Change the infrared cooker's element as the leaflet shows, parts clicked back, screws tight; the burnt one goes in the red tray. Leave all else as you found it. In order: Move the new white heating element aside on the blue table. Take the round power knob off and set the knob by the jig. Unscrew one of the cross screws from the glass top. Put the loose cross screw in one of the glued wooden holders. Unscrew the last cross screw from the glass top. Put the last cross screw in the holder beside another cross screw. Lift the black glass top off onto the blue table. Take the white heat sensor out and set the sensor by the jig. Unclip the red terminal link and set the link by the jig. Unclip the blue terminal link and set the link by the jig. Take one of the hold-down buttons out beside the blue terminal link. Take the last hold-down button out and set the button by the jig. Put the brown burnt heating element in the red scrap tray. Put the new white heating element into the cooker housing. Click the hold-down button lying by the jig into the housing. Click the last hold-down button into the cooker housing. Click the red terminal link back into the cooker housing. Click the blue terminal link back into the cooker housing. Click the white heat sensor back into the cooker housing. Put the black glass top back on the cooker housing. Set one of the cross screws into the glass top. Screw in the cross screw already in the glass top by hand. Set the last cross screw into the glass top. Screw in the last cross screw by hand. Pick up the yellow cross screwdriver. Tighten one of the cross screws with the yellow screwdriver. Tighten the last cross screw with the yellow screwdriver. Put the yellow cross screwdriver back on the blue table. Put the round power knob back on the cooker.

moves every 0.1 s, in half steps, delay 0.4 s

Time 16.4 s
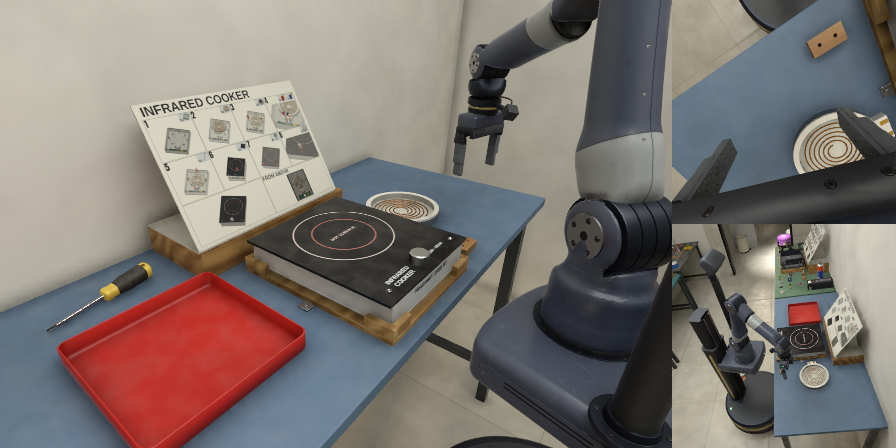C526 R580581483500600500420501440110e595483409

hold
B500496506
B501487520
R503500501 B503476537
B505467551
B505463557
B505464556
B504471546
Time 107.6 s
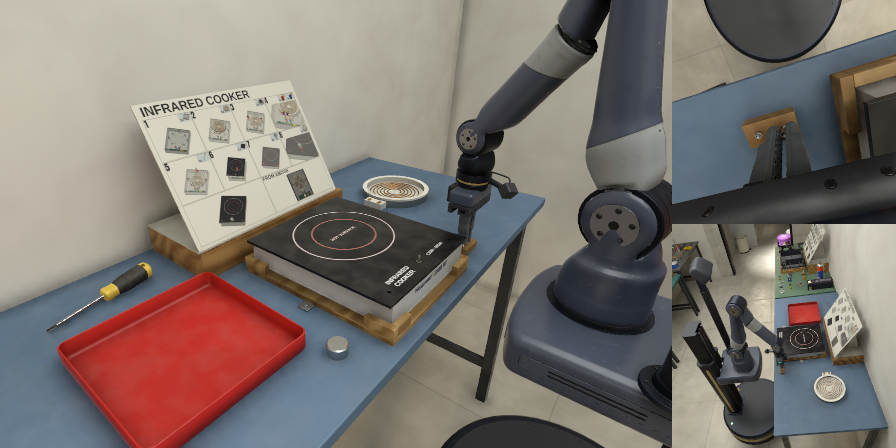C526 R569612451500600500437500423008e598482416

R501504502
R503504501
hold
R500502500
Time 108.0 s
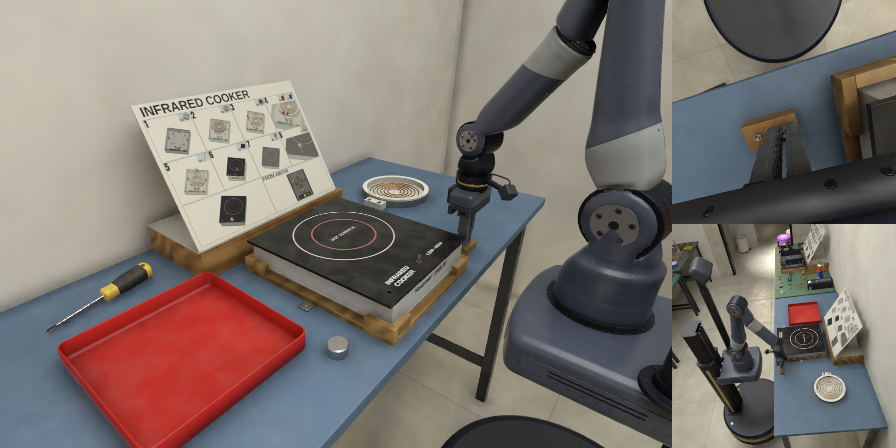C526 R569613451500600500437500423008e597482417

R500504500
R500504500
R502504499
R502504499
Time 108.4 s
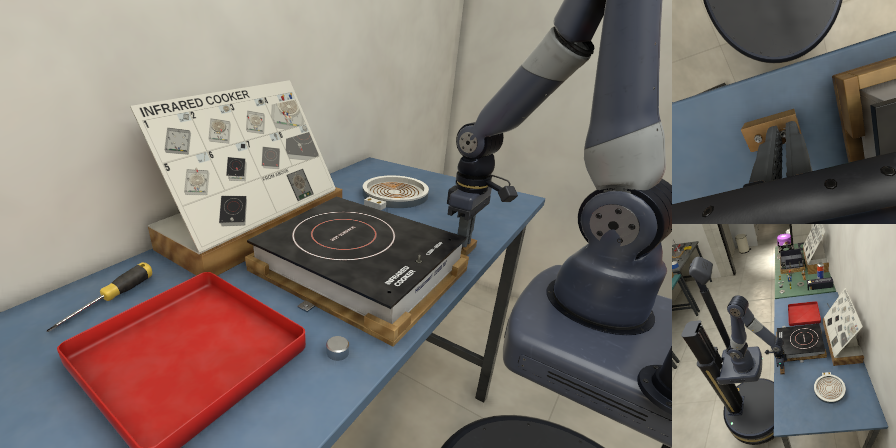C526 R569613451500600500437500423008e597482417

R500504500
R500506500
hold
hold
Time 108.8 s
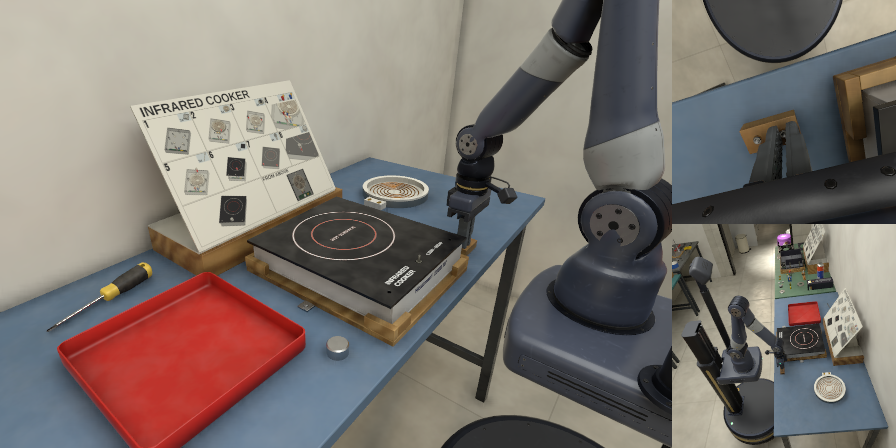C526 R569614451500600500437500423008e596482418

R502504499
hold
R502502499500502500500
R500500500500500500500
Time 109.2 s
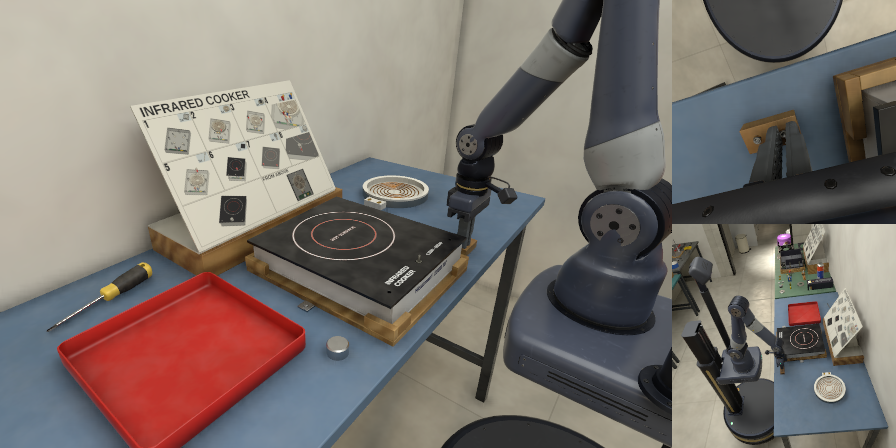C526 R569614451500600500437500423008e596482418

hold
hold
hold
hold
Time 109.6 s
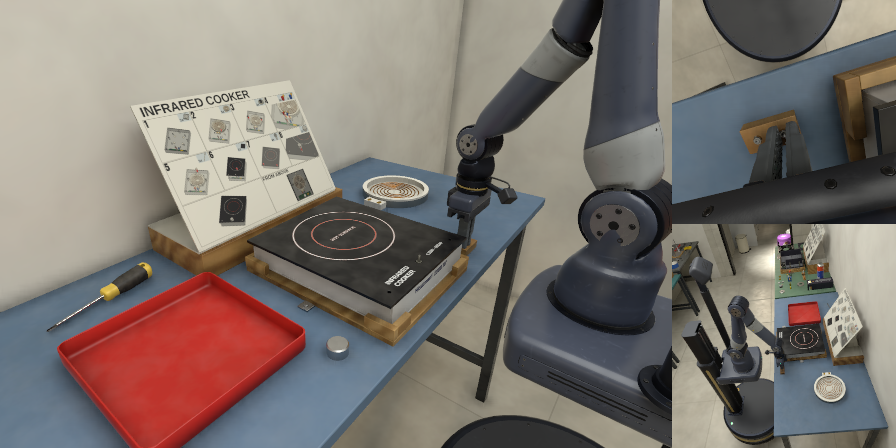C526 R569614451500600501436500423008e596482418

R502500499500500500510
R502500499500500500508
hold
R501500502
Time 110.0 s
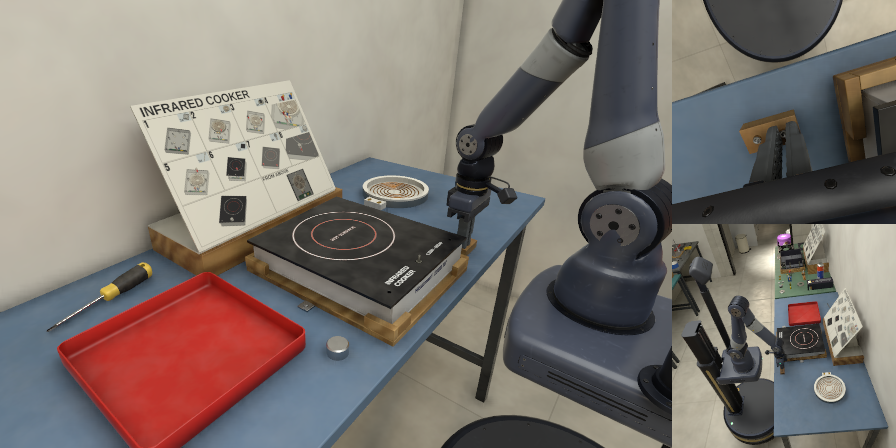C526 R569614451500600500437500423008e596482418

R501498502
R499466503
R496428501498500501500
R485426506487500510503
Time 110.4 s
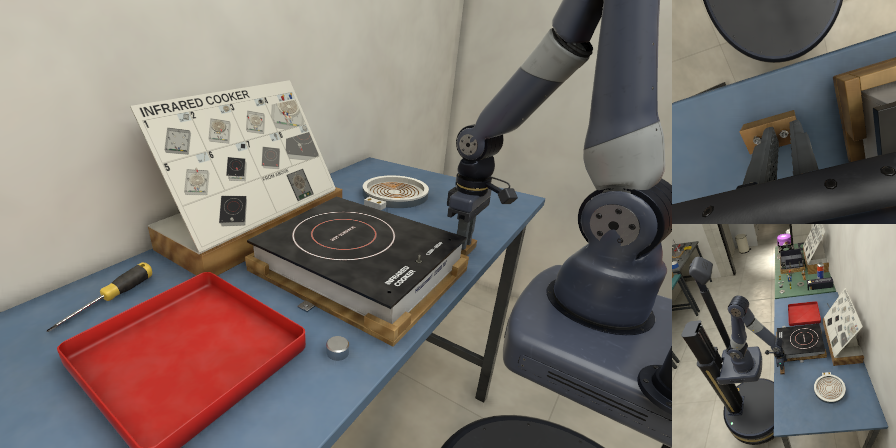C526 R569614451500600500437500423016e596482418

R468446513472500522500
R452464521461500533500
R445474524455500537503
R442478527452500541500
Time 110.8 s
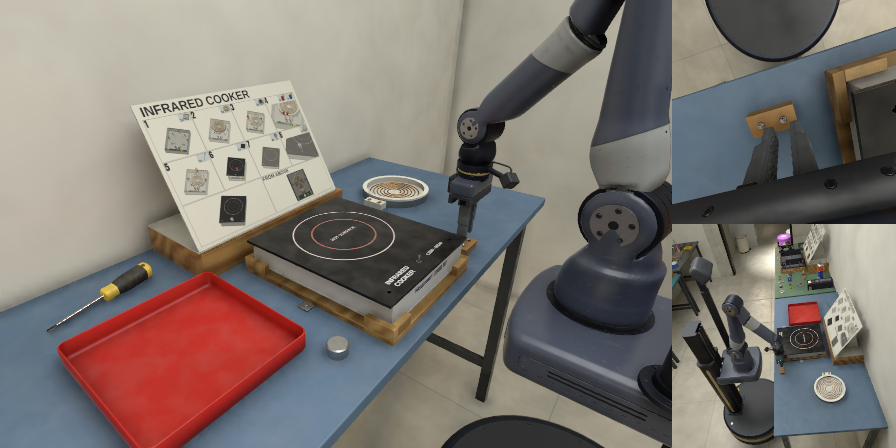C526 R568604451499600499437498423016e601480412

R442476527452500541500
R445474528451500539500
R445474528451500539504
R445474528453500538500
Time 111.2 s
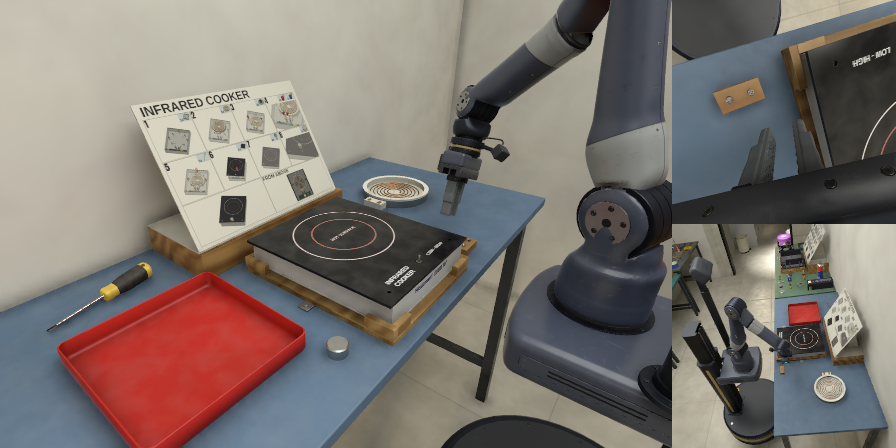C526 R558597456475592470442461429022e601482419

R446474528453502538500
R453494517459502533500
R460520501473500524500
R474522493485500512500
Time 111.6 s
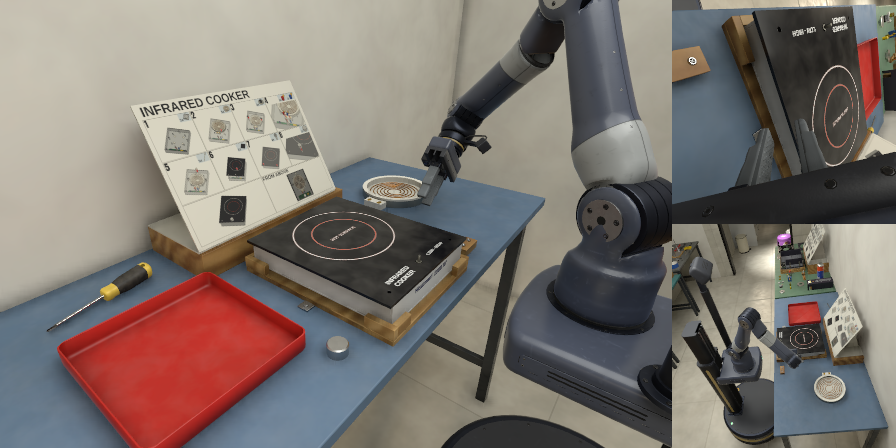C526 R546591462452564441459423450026e596491440

hold
hold
hold
hold
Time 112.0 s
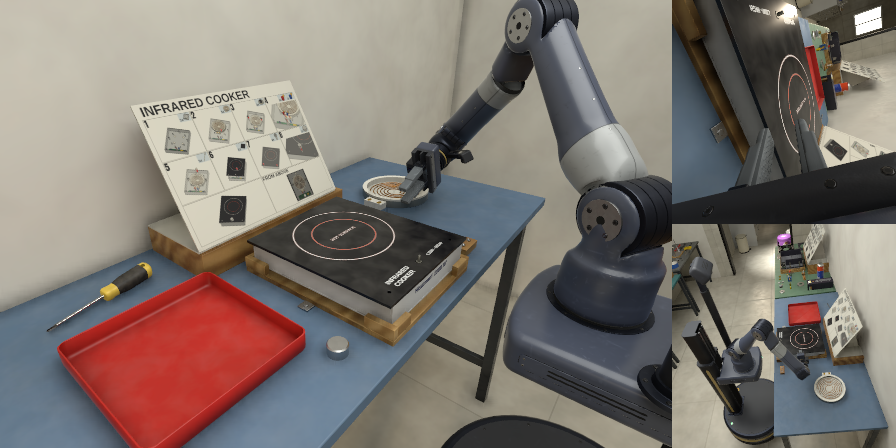C526 R536592465441536428478407472026e590504457

hold
R501498497
hold
hold
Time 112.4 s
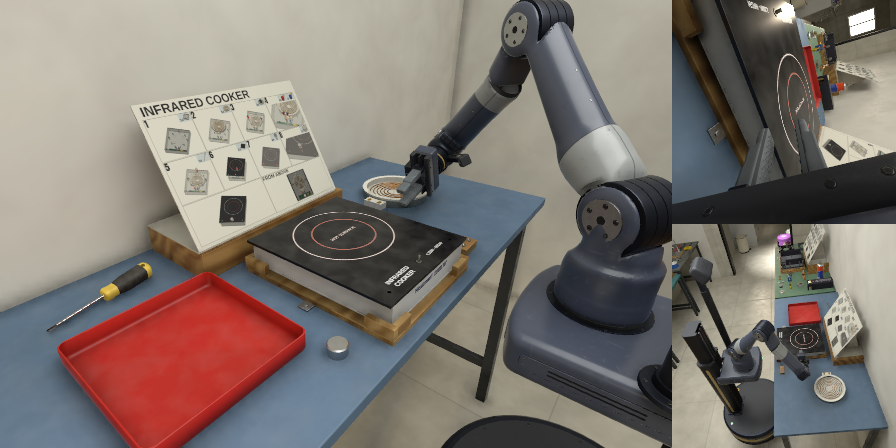C526 R535592465440535428478406473026e589506458

R493530488498498501500
R484556476
R479542470
R479514468
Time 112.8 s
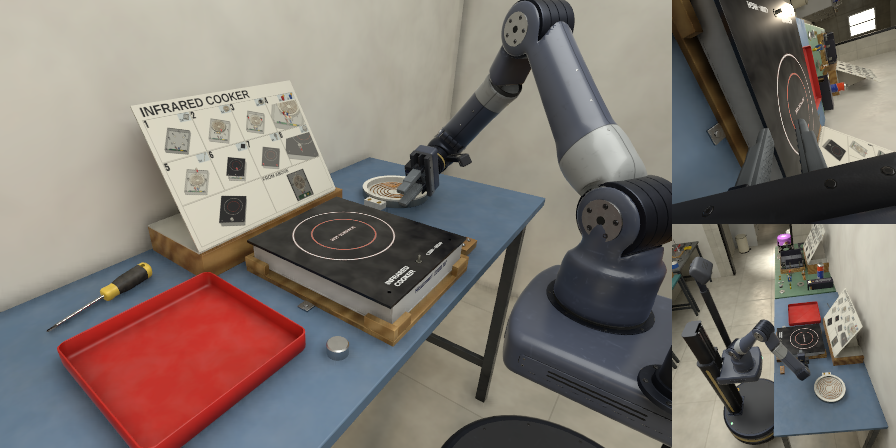C526 R535592465440535428478406473026e589506458

R484500476500500500500
R490498487
R498492494
R500486496
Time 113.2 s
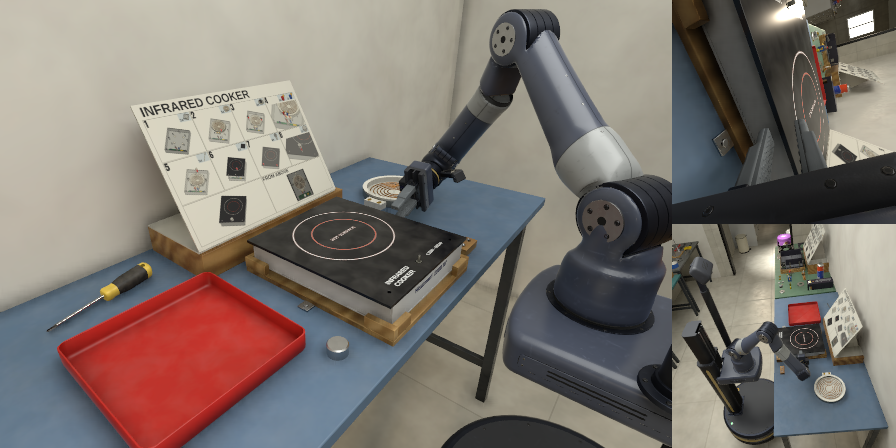C526 R532600460441534427479406474026e586510460

R501484497498500501500
R499480498
R495464493496500506500
R492448486492500507494
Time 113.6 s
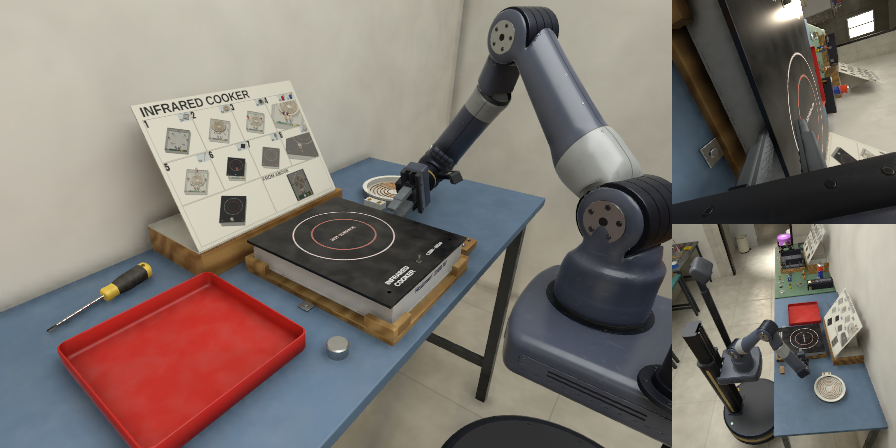C526 R530599457441534427479406474026e584509459

R487448479492500507500
R481456475492500507500
R477476470
R476496467
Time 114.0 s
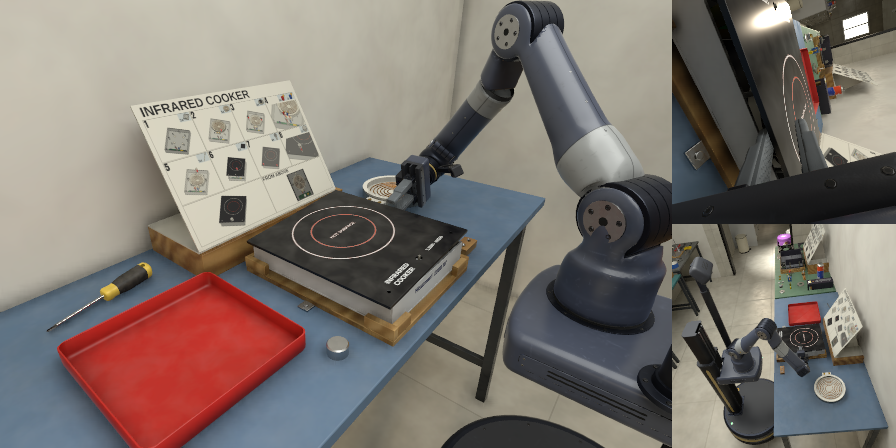C526 R529593457440531426481405476026e585507457

R485502478
R496500489498500501479
hold
hold
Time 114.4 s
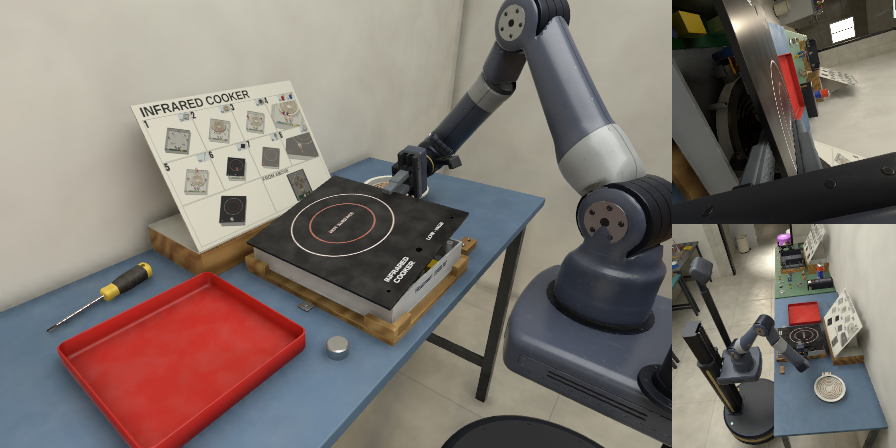C526 R525586452439525425484403480021e584503452

hold
hold
hold
hold
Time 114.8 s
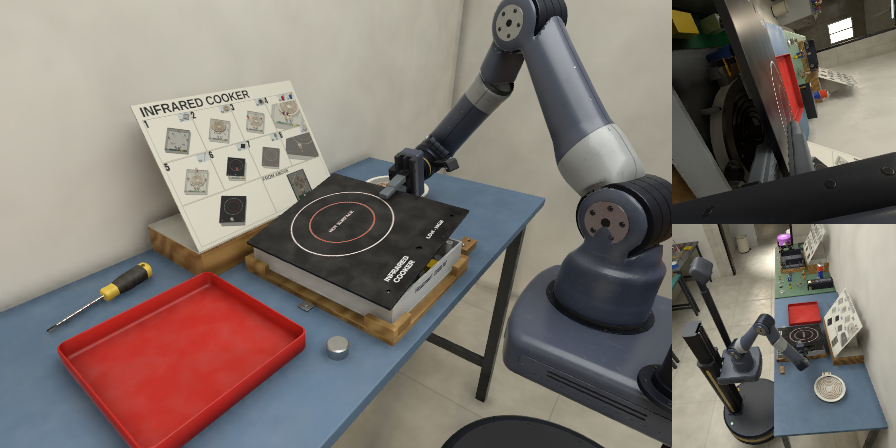C526 R524587450439525425484403481007e583503452

hold
R511478511494502507500
R527462524489506511500
R552462538489512511500
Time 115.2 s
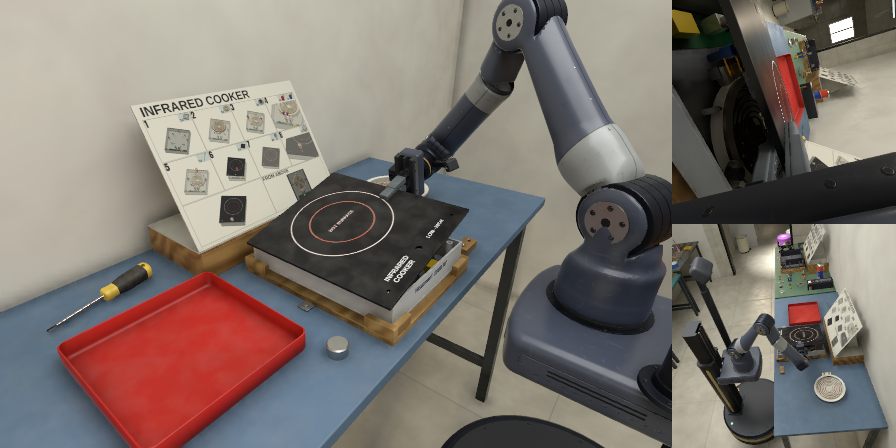C526 R524587450439525425484403481006e583503452

R574476546490516508500
R583486547494518507500
R585490546494518507500
R582492545492520507500
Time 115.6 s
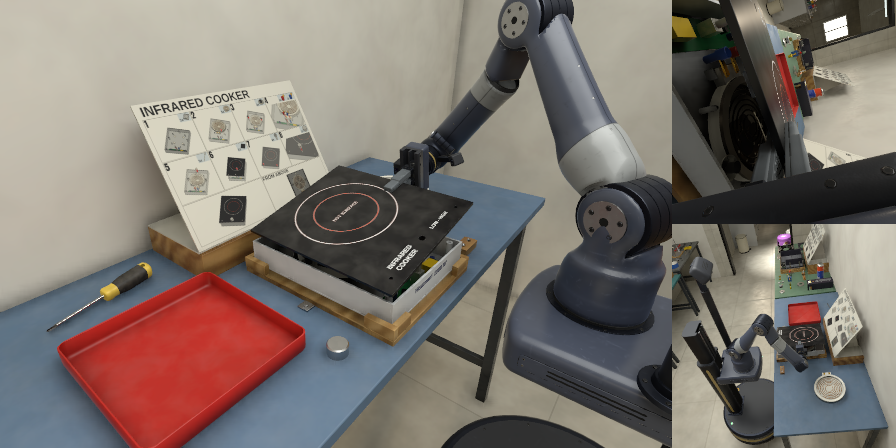C526 R527583453436521426486402484006e585502452

R580494544493524509500
R575496541494530511500
R574496540494534511500
R574498540496536510500
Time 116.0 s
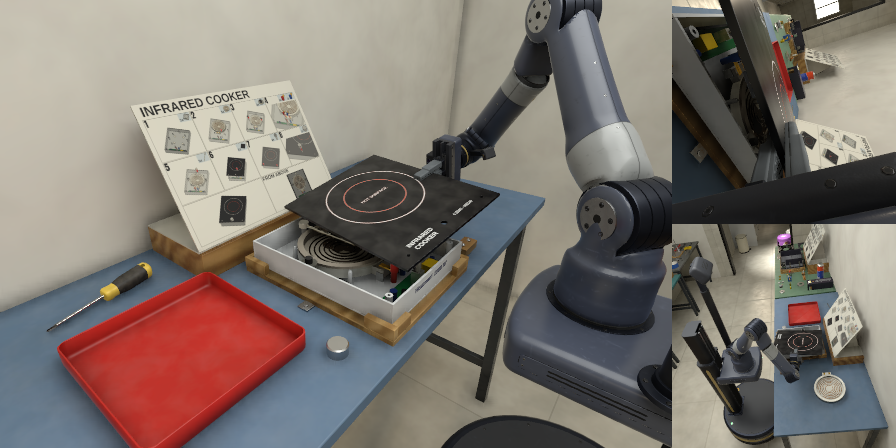C526 R545581464426519436485402487006e598500454

R574500540496536510500
R572502540494534511500
R574502540494534513500
R575502537496536512500
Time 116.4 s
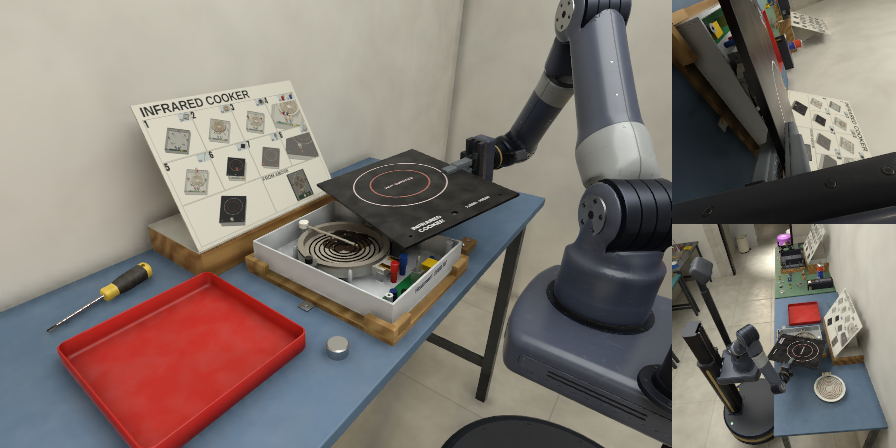C526 R562581473412516455487401492006e611500456

R575506532498536512500
R567508527498534512500
R559508524498534512500
R552508518499534509500
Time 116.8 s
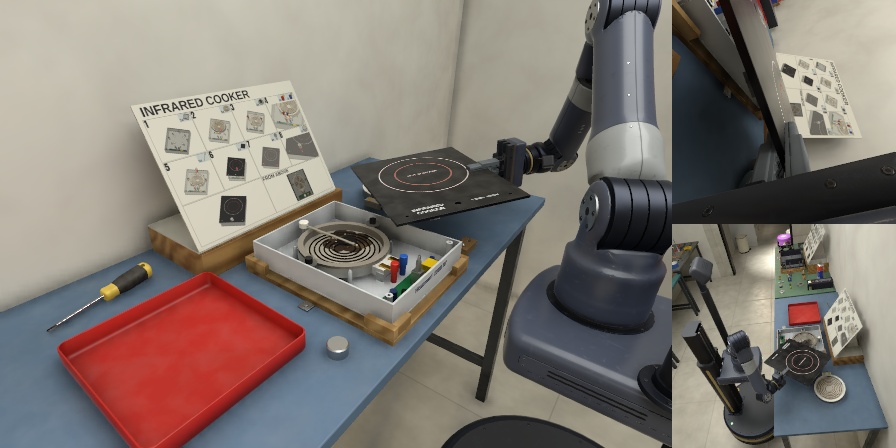C526 R578583482402511481489401497006e625501456

R551508514501534508500
R550510512502534510500
R548510511502534510500
R547512509503536507500
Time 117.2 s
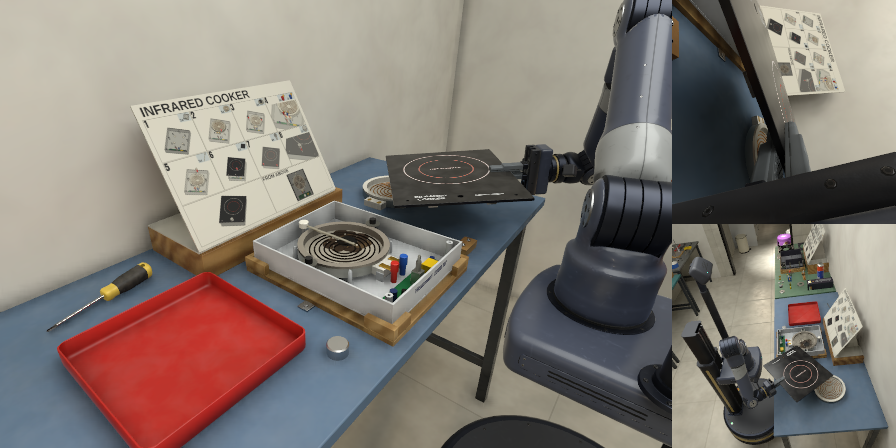C526 R592585488401508509492400501006e637502454

R547514505503536507500
R549520498504532509500
R546530490504526509500
R542546477503522507500
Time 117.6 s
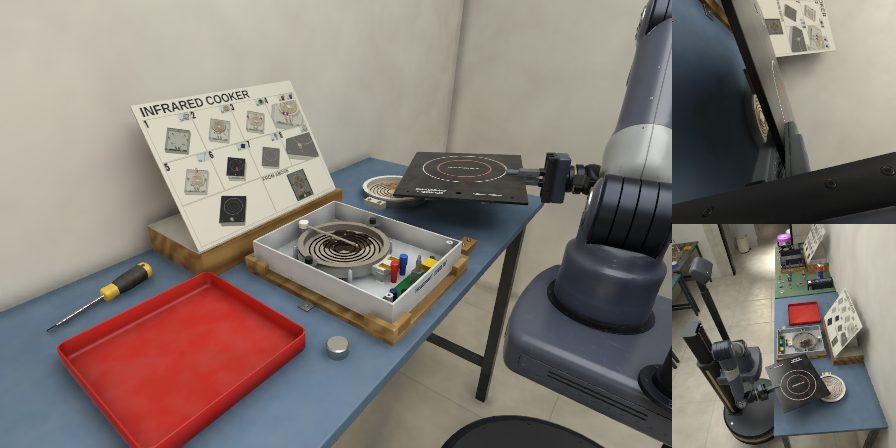C526 R603589491407506536494400502006e645503451

R535562464502516506500
R525570466504510505500
R516572476505506507500
R506552489
